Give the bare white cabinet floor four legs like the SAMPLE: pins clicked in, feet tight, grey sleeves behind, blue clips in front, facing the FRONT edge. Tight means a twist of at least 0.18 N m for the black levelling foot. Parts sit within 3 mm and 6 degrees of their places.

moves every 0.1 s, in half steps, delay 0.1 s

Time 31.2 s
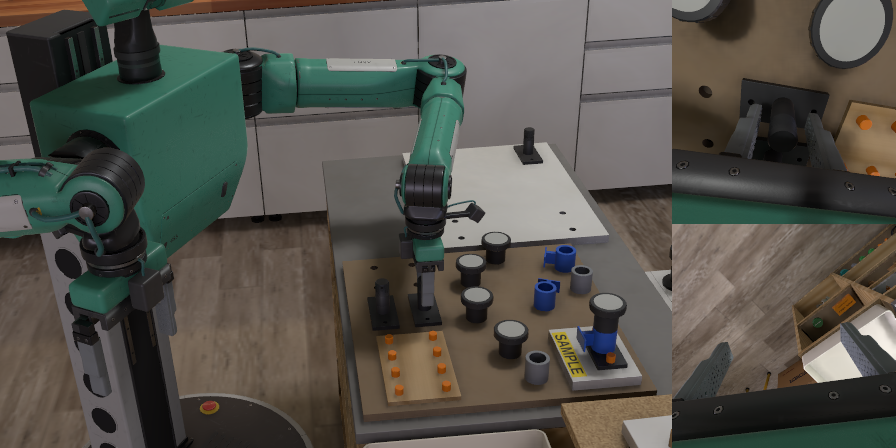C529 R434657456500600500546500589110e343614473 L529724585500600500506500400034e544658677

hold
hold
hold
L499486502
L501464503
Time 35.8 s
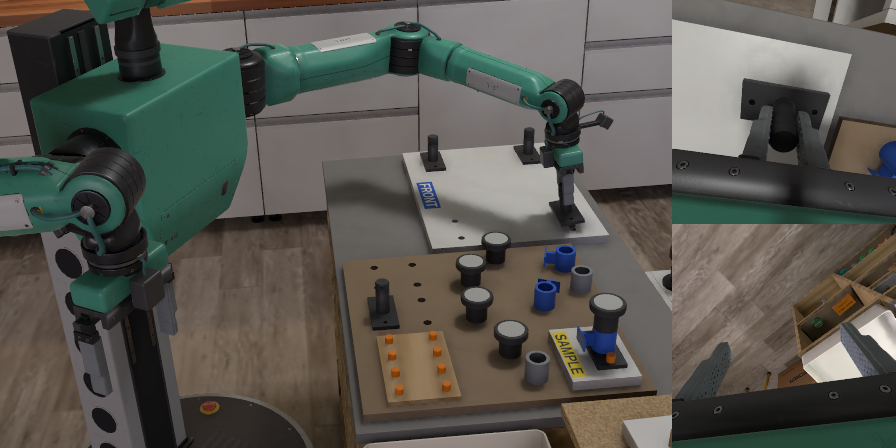C529 R434657456499600500546500589110e343614472 L609719660513599501506500400024e529653719

L500508500
L501504498
L500502500
L500500504498500499500
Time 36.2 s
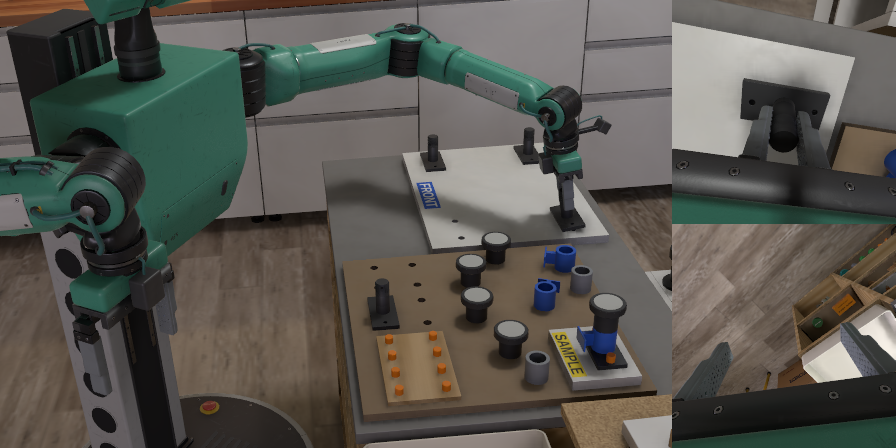C529 R434657456500600500546500589110e343614472 L609721661515599502506501400024e530654719

L496498503
L495498502499500502500
L494498499500500504500
L494498499500500509500
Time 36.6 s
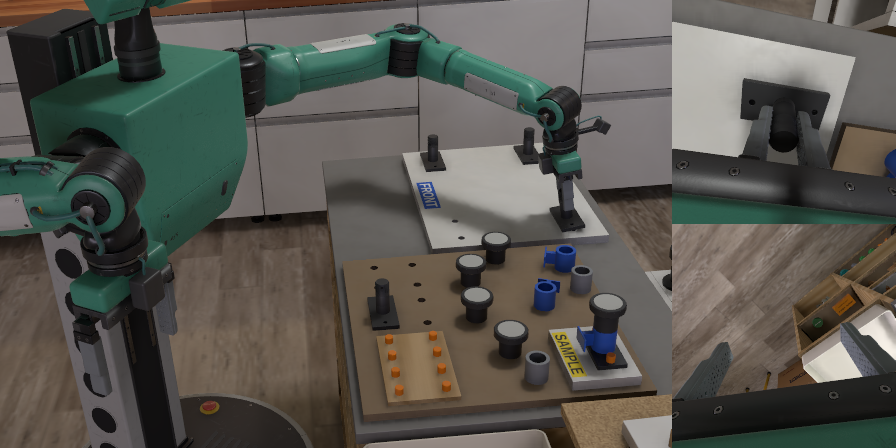C529 R434657456499600500546500589110e343614473 L609722661515599501506500400024e529654719

L498500499498500515500
L500502500498500520500
L503504499500500516500
L503506499500500512500
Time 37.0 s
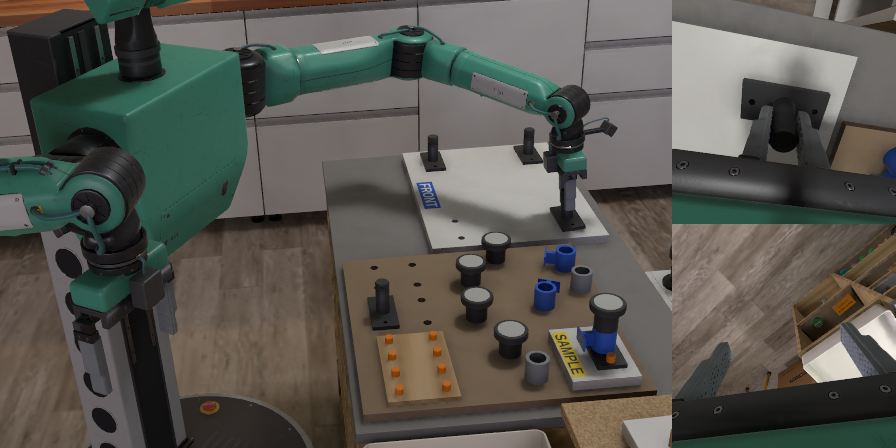C529 R434657456499600500546500589110e343614473 L610722661506600500506500400024e531655716

L502502501499500506500
hold
hold
L500500500500500500524
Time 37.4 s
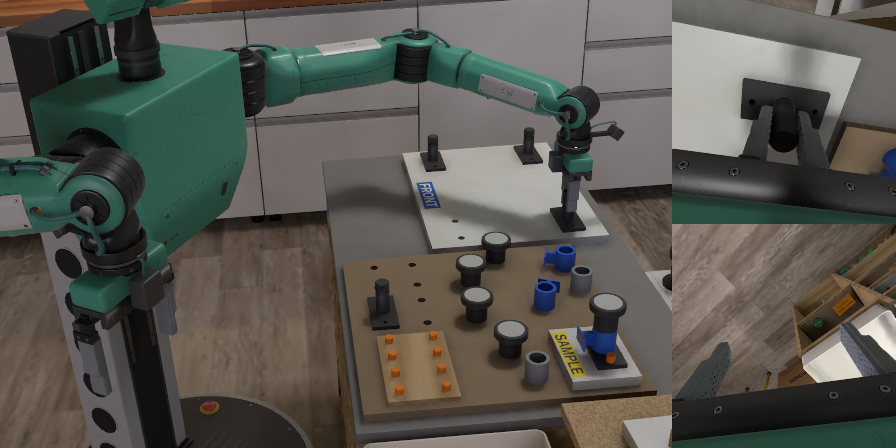C529 R434657456500600500546500589110e343614472 L610722661500600500506500400024e533655712

L500498500
hold
L497492501
L497476501
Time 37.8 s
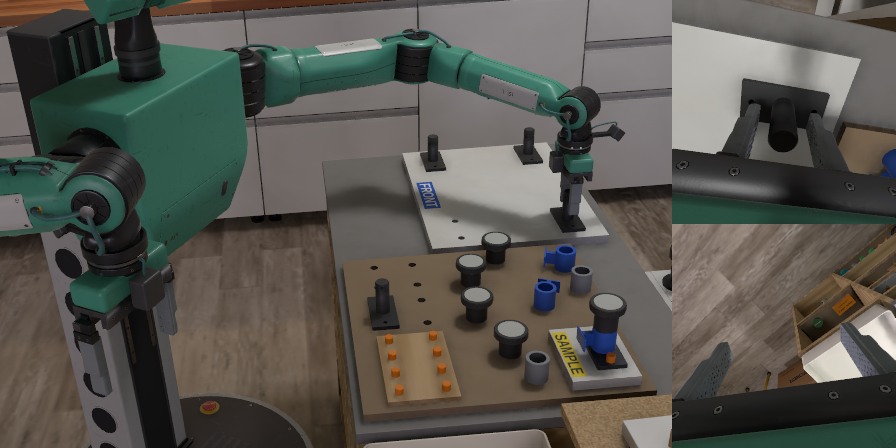C529 R434657456499600500546500589110e343614473 L610723661500600500506500400048e533655712

L497456501
L495432497
L486416492
L467414477
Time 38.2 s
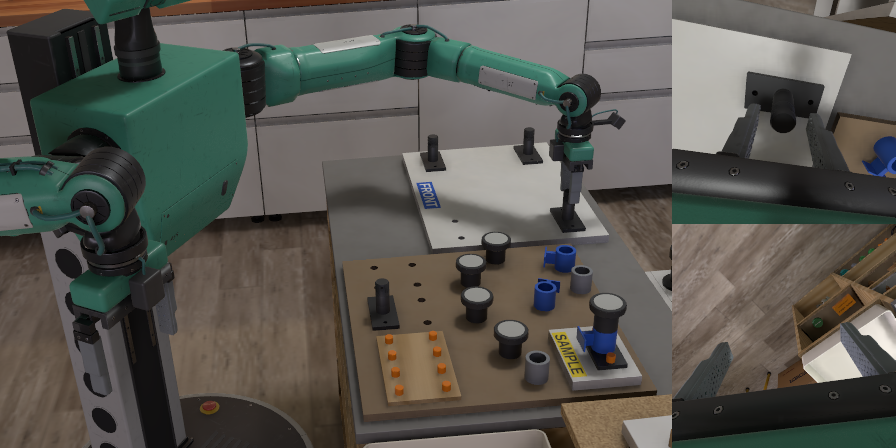C529 R434657456499600500546500589110e343614473 L610714660500600500506500400048e533652713

L448426462
L431454448
L419478439
Re504496500 L414492436e497492505
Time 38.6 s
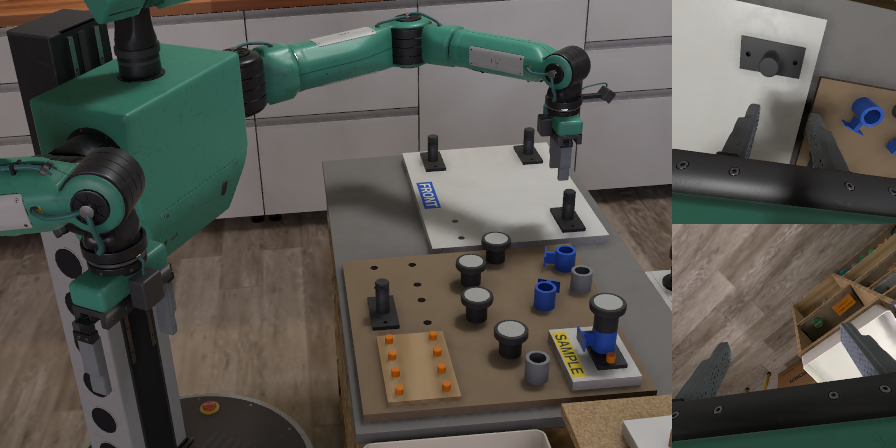C529 R434657456499600500546500589110e343614473 L600699652501600500506500400048e531648716

L413496438
L413498438
L412500435
L412500435
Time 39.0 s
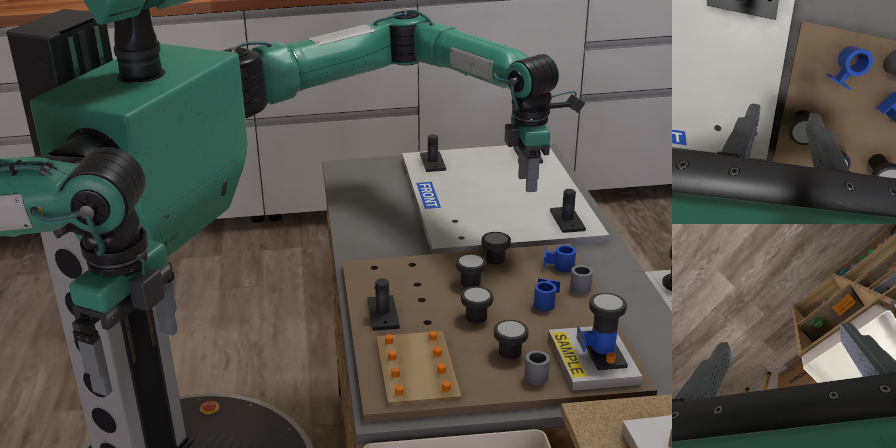C529 R434657456499600500546500589110e343613473 L581698639501600500506500400048e531647717

L414500436
L413500438499502502500
L413500438e518496464
L414500436499500502500e520494461
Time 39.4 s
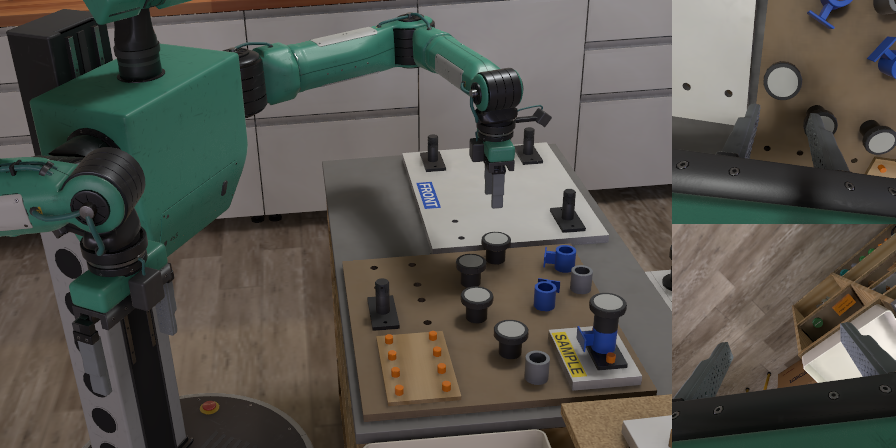C529 R434657456499600500546500589110e343613473 L563698624501600500506500400048e533647713

L414500436e521494454
L415504439
L415504439
L414506436
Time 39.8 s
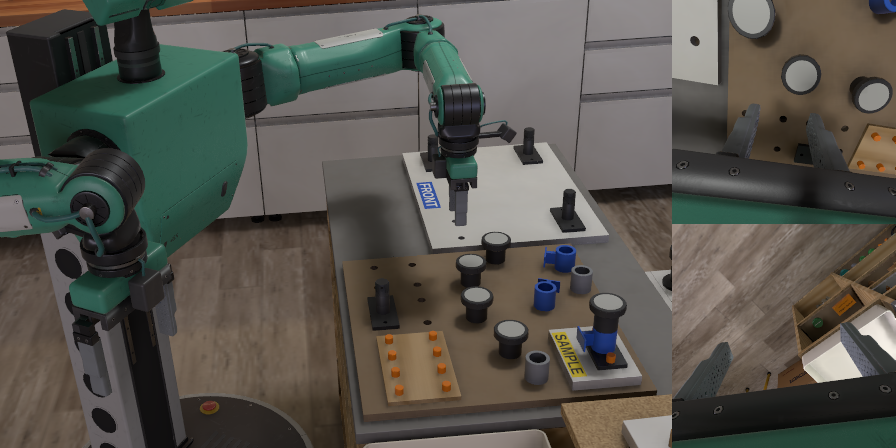C529 R434657456500600500546500589110e343614473 L544699610501600500506500400048e537646703

L416510437
L415512439
L416516442e517504420
L424520447e513508423
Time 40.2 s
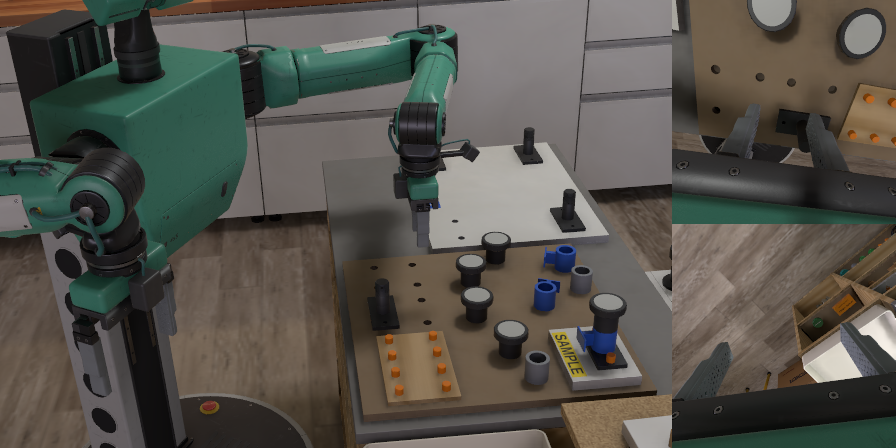C529 R434657456499600500546500589110e343614473 L526701596501600500506500400048e542647688

L435524452499500502500e509514430
L452526467e505514446
L470524481
L485516494
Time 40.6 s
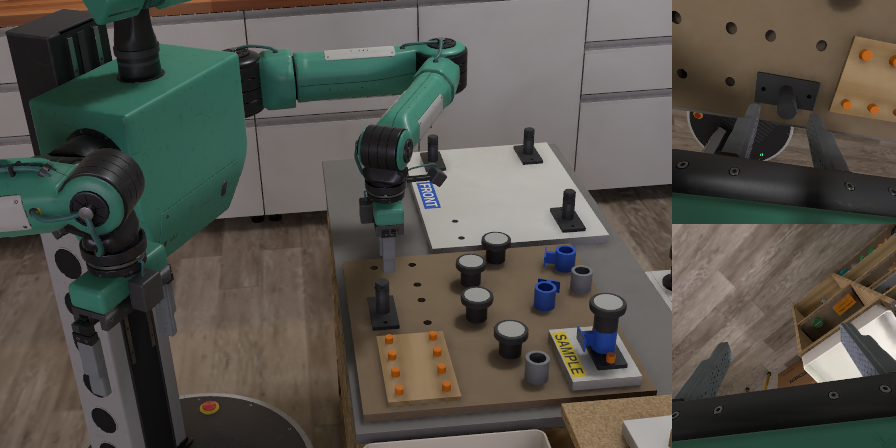C529 R434657456500600500546500589110e343613473 L512706585500600500506500400048e544649673

hold
hold
hold
hold
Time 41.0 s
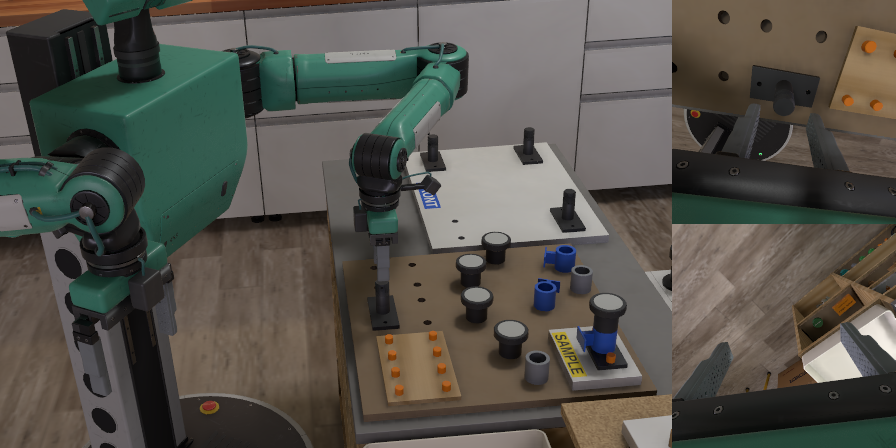C529 R434657456500600500546500589110e343613473 L510709584500600500506500400048e544650671

hold
L501498503
hold
L501498503
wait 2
L498520503
L498544503
